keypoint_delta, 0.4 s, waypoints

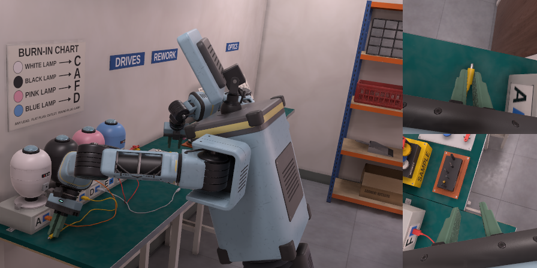R -59 625 1902, -4 89 45, 100 0 10, 34. L -417 783 1317, -21 86 -46, -91 0 42, 11. Base. Camera 807, 3 28 96, 99 -10 0

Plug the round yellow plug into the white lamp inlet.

R500500500 L541435479472500538442500532 B500500500
